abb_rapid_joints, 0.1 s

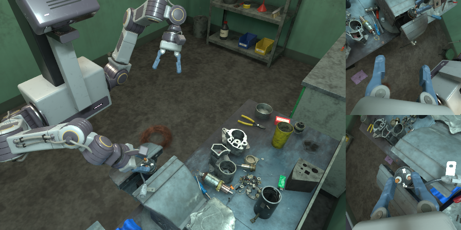R joints 122 20 76 69 54 -39 109, 502 -34 290, 21 61 -77, 80 -56 -22, 31. L joints 170 25 32 70 77 -85 82, 364 231 452, 21 -51 -84, -73 -65 21, 72. Torso joints 400. Base. Camera 869 -298 919, -49 54 -69, 75 67 -1
T_ROB_R: MoveAbsJ [122.3,20.4,76.1,68.8,53.5,-39.4,108.8], vmax, fine, tool0;
T_ROB_R: g_MoveTo 30.8;
T_ROB_L: MoveAbsJ [169.6,25.3,32.3,69.5,76.5,-84.8,81.8], vmax, fine, tool0;
T_ROB_L: g_MoveTo 72.0;
Set_torso [399.8];
Set_base [0.0,0.0,0.0];

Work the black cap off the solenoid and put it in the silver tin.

T_ROB_R: MoveAbsJ [126.5,16.2,73.0,63.9,56.2,-43.2,107.2], vmax, fine, tool0;
T_ROB_R: g_MoveTo 0.2;
T_ROB_L: MoveAbsJ [169.6,25.2,32.1,69.5,76.5,-84.9,81.8], vmax, fine, tool0;
Set_base [-0.1,0.0,0.0];
